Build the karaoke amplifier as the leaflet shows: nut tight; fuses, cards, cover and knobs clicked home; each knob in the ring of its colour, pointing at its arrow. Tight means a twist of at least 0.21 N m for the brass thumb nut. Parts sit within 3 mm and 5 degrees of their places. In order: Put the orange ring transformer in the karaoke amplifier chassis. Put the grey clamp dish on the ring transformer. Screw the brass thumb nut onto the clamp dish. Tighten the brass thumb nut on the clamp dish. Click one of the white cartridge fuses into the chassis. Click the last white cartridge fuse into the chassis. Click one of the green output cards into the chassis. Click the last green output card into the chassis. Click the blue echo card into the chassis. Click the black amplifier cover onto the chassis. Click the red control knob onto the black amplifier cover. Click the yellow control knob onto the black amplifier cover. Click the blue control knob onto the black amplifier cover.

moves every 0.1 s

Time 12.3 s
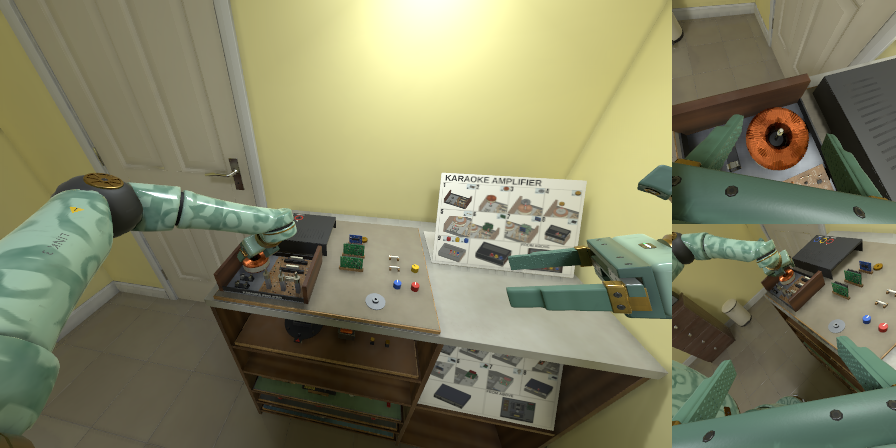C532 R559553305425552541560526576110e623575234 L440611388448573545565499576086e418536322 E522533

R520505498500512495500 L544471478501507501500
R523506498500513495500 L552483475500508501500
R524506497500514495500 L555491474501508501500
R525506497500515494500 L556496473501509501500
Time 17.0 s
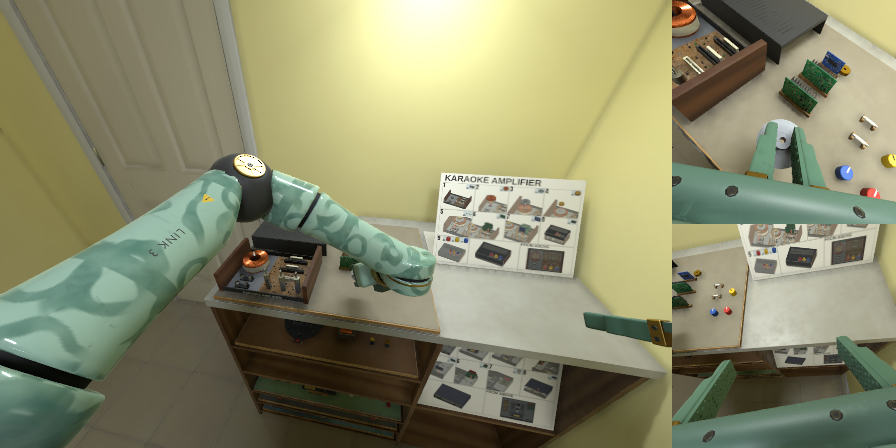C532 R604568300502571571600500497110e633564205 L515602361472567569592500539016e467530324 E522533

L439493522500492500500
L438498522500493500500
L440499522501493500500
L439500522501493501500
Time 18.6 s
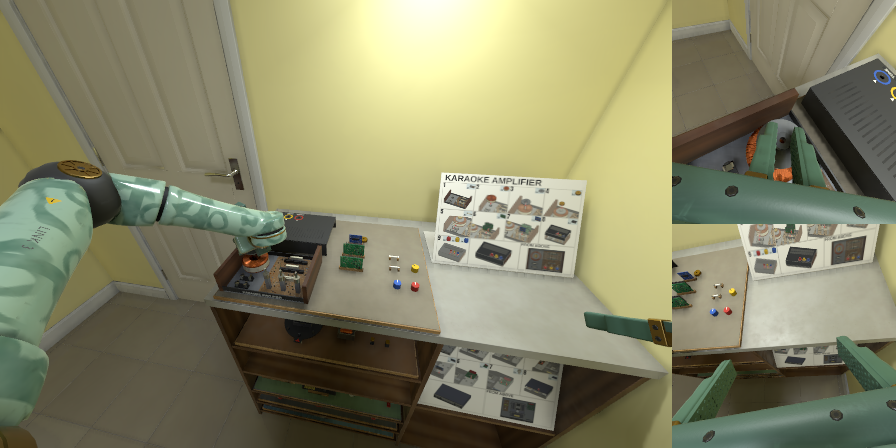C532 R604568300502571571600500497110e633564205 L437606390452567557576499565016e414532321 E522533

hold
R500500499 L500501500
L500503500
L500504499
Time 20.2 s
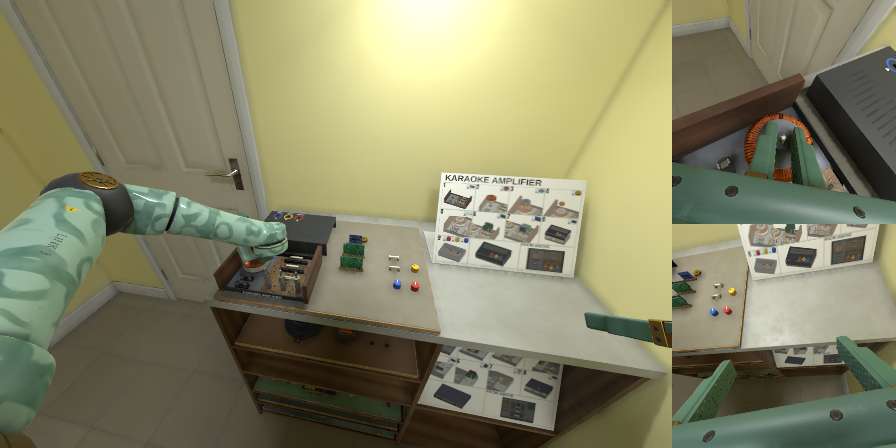C532 R604568299502571571600500497110e633564205 L437614390452567557576499565016e416537322 E522533

L500503499
hold
hold
L500499500
hold
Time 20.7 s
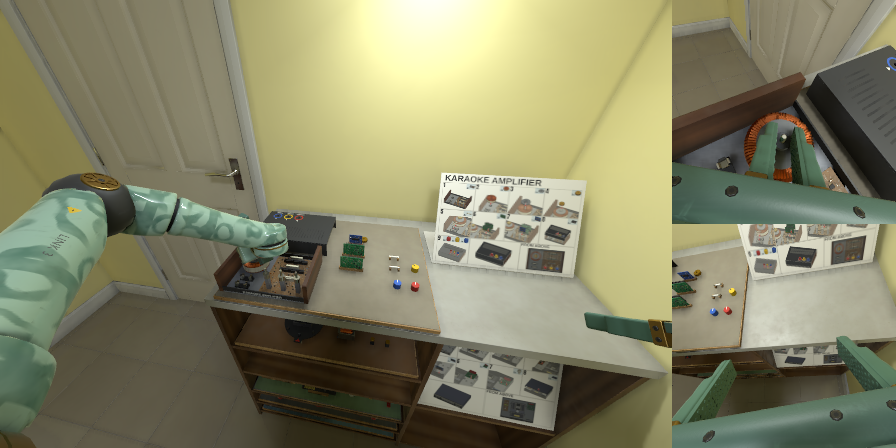C532 R604568299502571571600500497110e633564205 L437614390452567557576499565016e416537322 E522533

hold
hold
L500500500500500500514
hold
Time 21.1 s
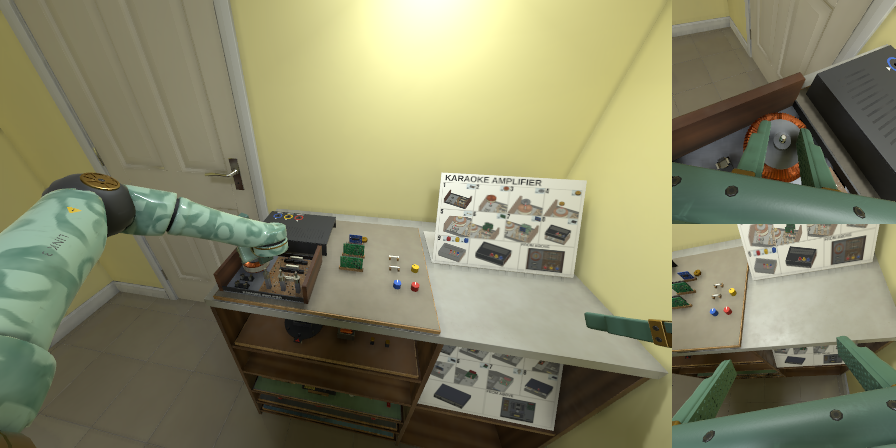C532 R604568299502571571600500497110e633564205 L437614390452567557576499565029e416537322 E522533

hold
L500499499
R500496500 L500496499
R500486500 L499488499
R500475500 L499478499
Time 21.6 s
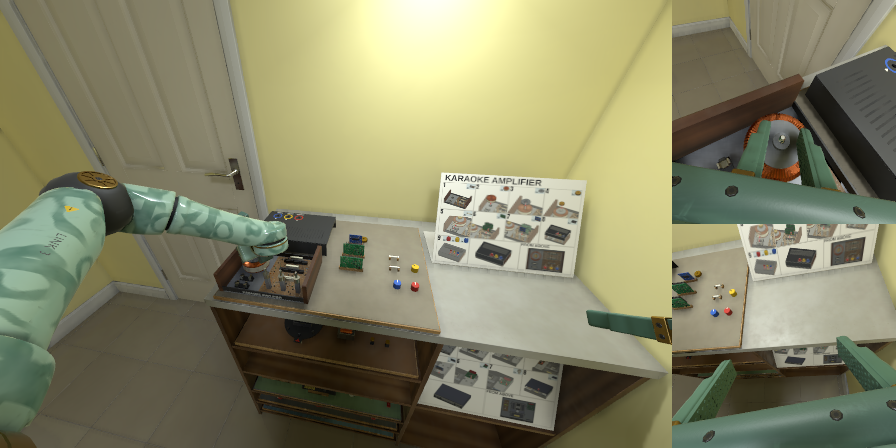C532 R604566300502571571600500497110e633563206 L437612390452567557576499565030e415536322 E522533

R499466499 L499466499
R499464499 L500463500
R500471500 L500471500
R500483500 L500483500
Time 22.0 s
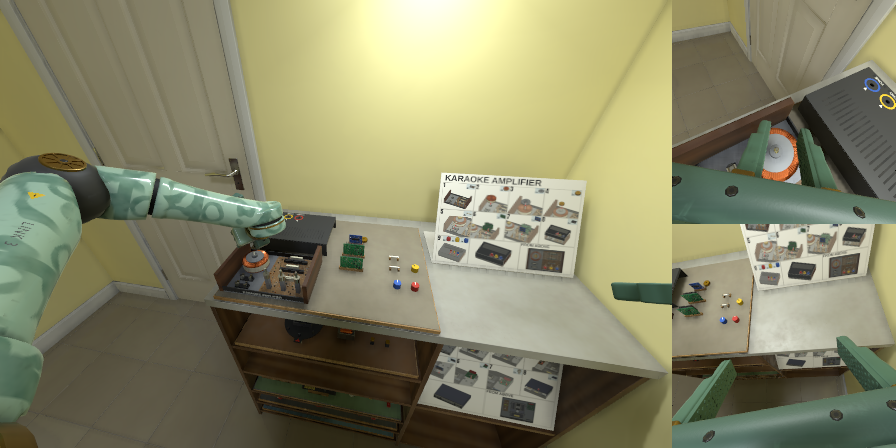C532 R604552300502571571600500497110e635557212 L437599390453567557576499565030e412529319 E522533

R500492500 L500492500
hold
hold
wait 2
B502500501
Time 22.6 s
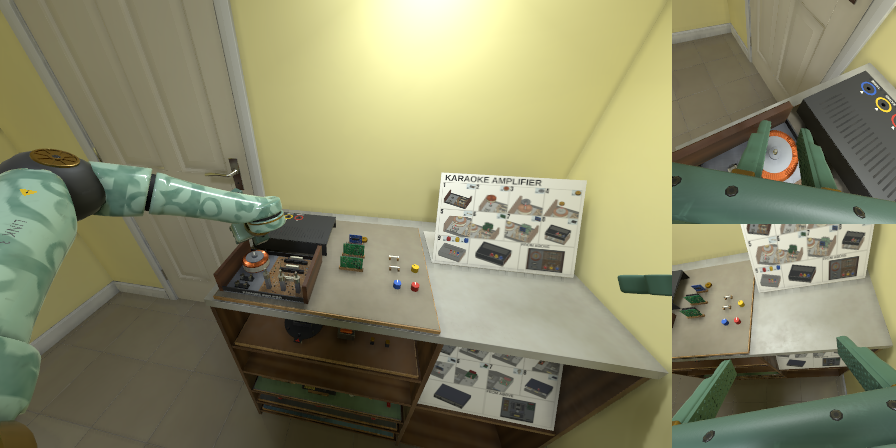C532 R604550299502571571600500497110e635556213 L437597390452567557576499565030e412528319 E522533

B506500503
B509499506
B512499508
B515499509
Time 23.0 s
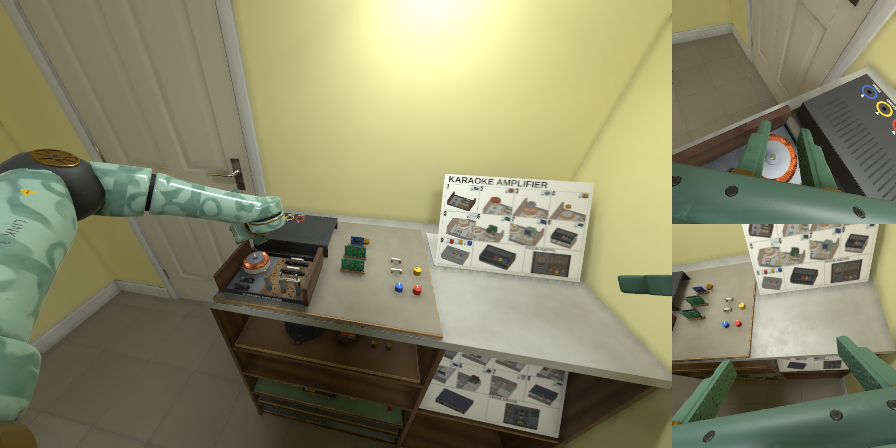C532 R604551299502571571600500497110e635556213 L437597390452567557576499565030e412528319 E522533

B518499510
B520499512
B522498513
B524498514
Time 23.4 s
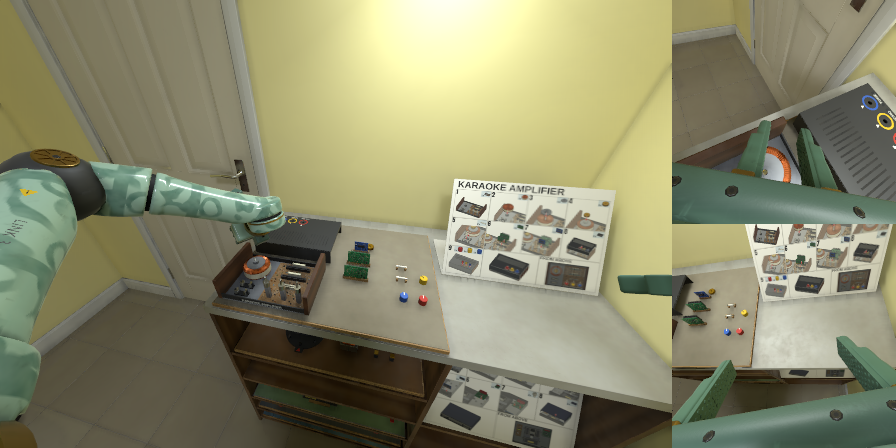C532 R604550299502571571600500497110e635556213 L437597390452567557576499565030e412528319 E522533

B526498515
B527499516
B528499517
B528498517
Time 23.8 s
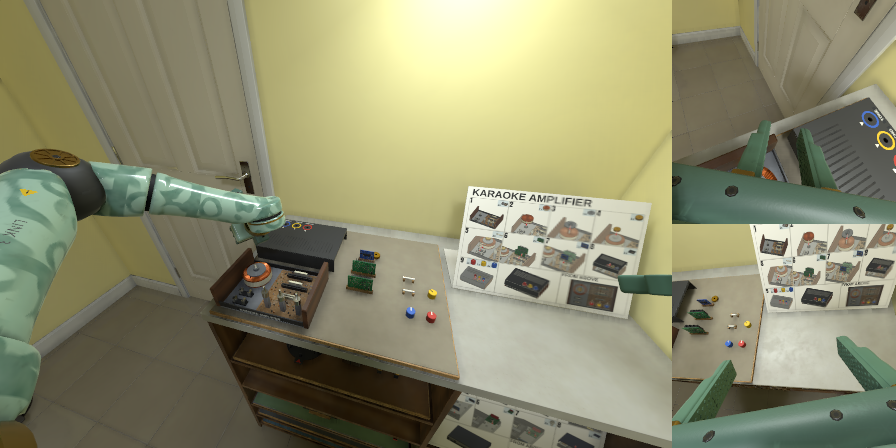C532 R604551299502571571600500497110e635556213 L437597390452567557576499565030e412528319 E522533

B528498517
B528498516
B528498516
B526498516
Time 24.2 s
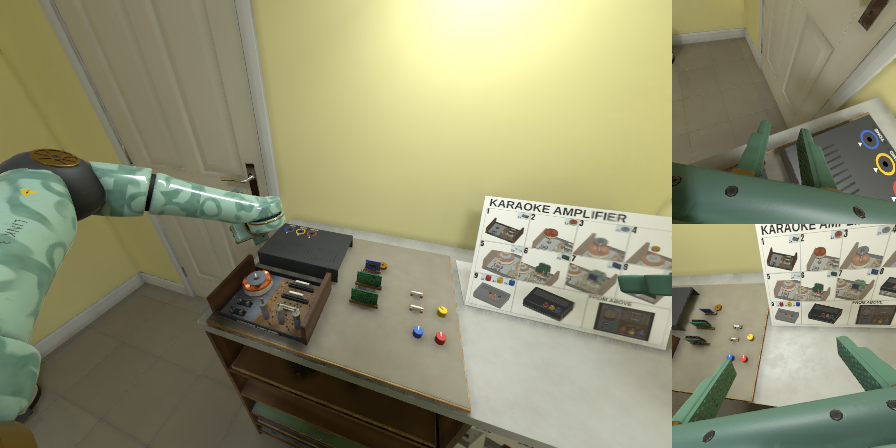C532 R604550299502571571600500497110e635556213 L437597390452567557576499565030e412528319 E522533

B524499515
B523499513
B521499512
B518499511
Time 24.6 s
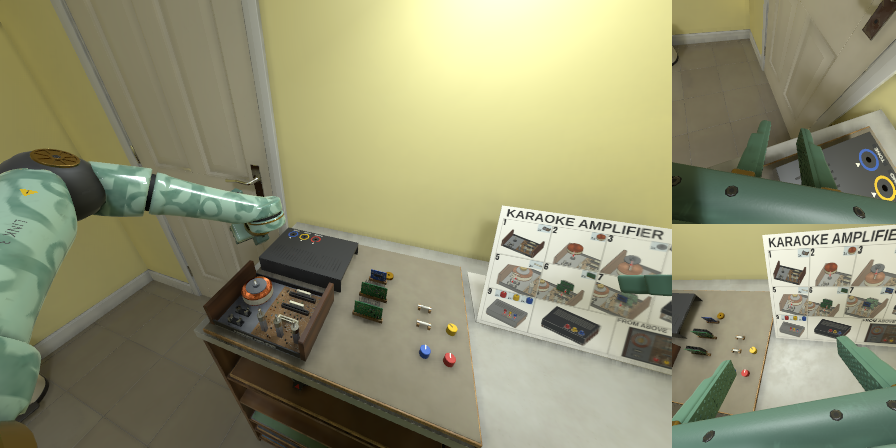C532 R604550299502571571600500497110e635556214 L437597390452567557576499565030e412528319 E522533

B515499509
B513499507
B510499506
B506499504
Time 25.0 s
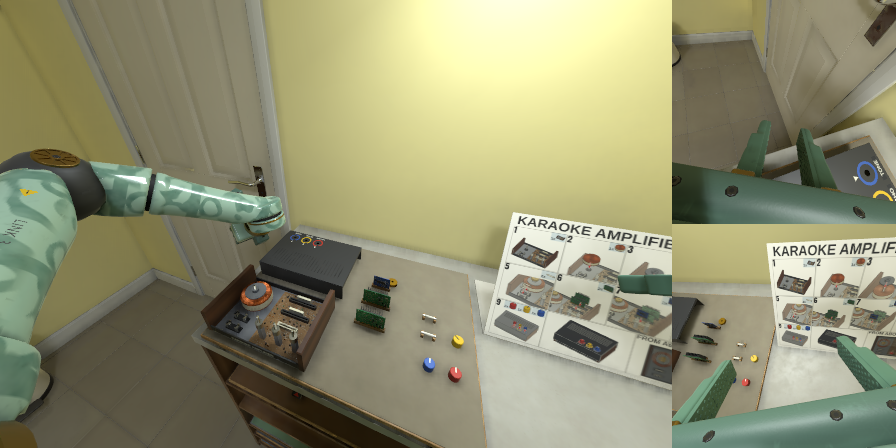C532 R604551299502571571600500497110e635556213 L437597390452567557576499565030e412528319 E522533

hold
hold
hold
hold
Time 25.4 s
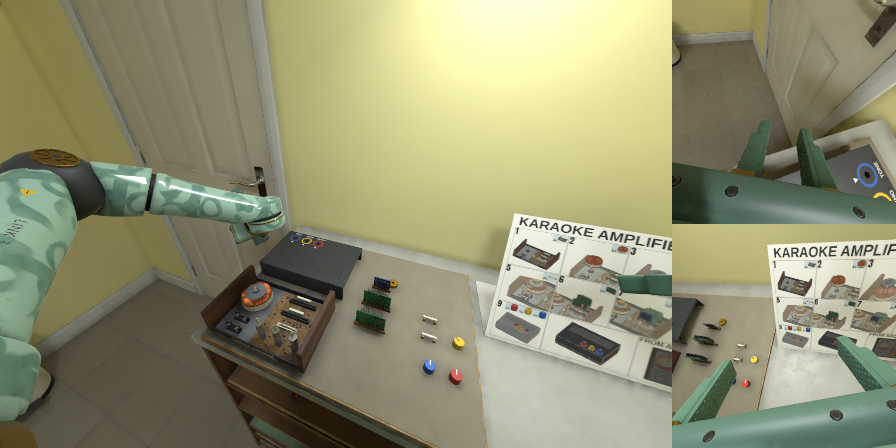C532 R604550300502571571600500497110e635556213 L437597390452567557576499565030e412528319 E522533

hold
hold
hold
hold
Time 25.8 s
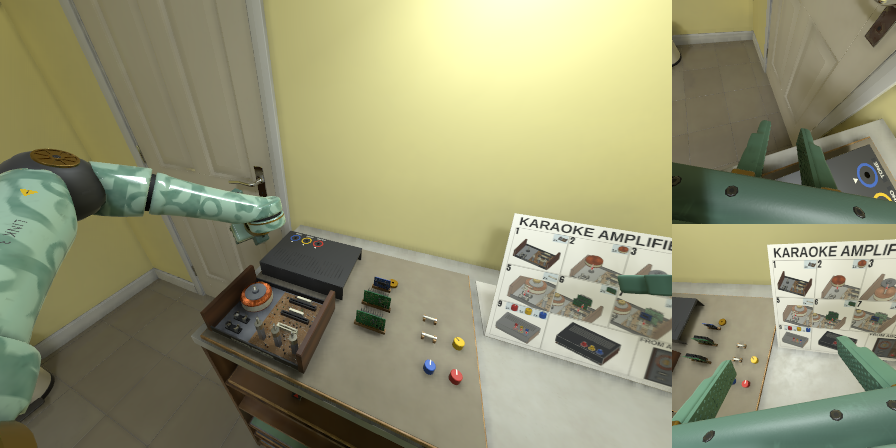C532 R604550299502571571600500497110e635556213 L437597390452567557576499565030e412528319 E522533

R500499500 L500499500
Re501503504 Le498503500
R500498499e502505507 L500498499e496505499
Re503507509 Le495507499
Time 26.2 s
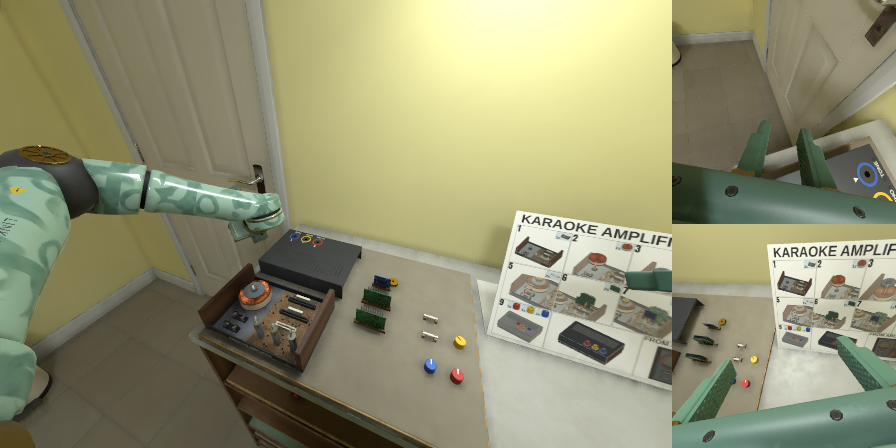C532 R604547298502571571600500497110e635554213 L437594388452567557576499564030e411527318 E522533

Re503507510 Le495508499
Re503508511 Le495510499
Re503508512 Le495511499
Re503508513 Le495512499
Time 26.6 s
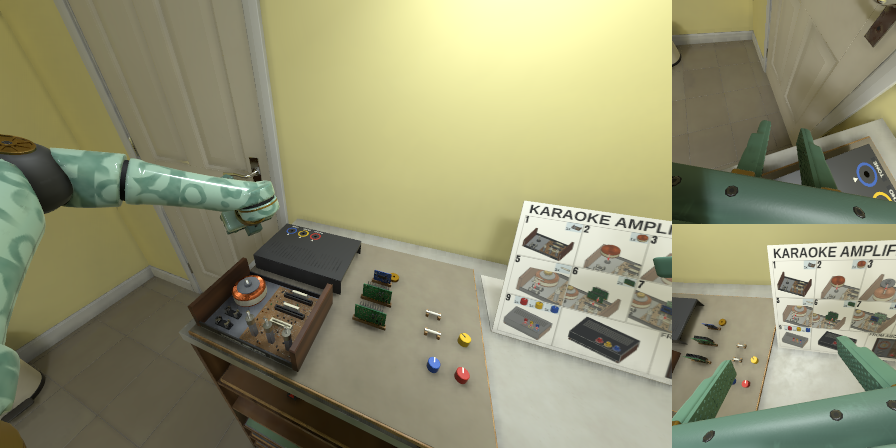C532 R603539295502571571600500497110e635549214 L436586385453567557576499564030e407522314 E522533

Re503508513 Le495512499
Re503508513 Le496512499
R500499500e502507511 Le496511500
R500500500e502506510 L499500500e497510500
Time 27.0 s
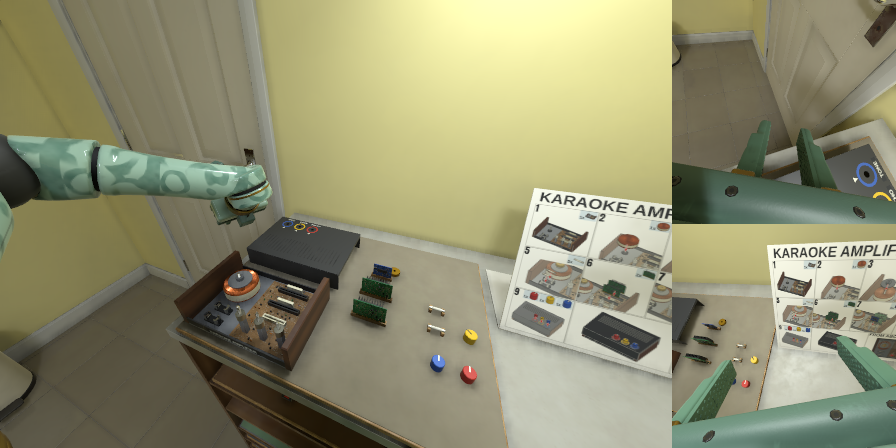C532 R601530292502571571600500497110e634544216 L434577382453567557577499564030e404519310 E522533

Re502505508 Le498508500
R500501500e501505507 Le499508500
R500500500e501503503
Re500501502 L500500499
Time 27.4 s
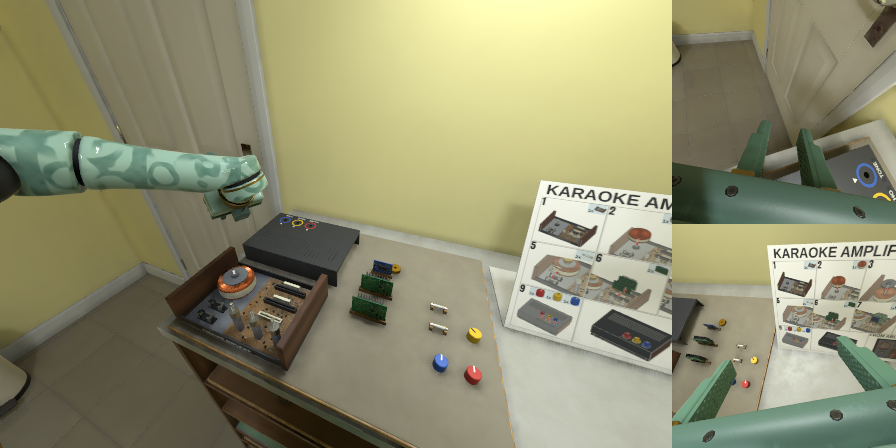C532 R600526289502571571600500497110e634541217 L433573380453567557576499564030e402517308 E522533

hold
R500500500
hold
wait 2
E502512
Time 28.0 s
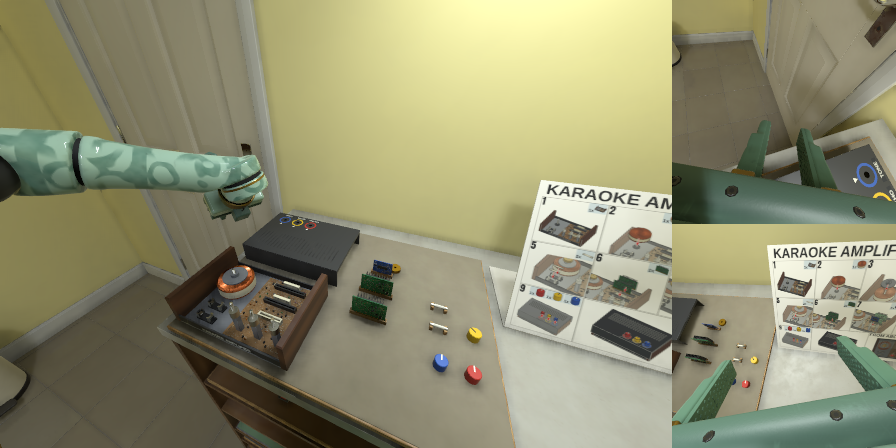C532 R600526290502571571600500497110e634541217 L433573380452567557576499564030e402517308 E522533

E505535
E508559
E508567
E506552
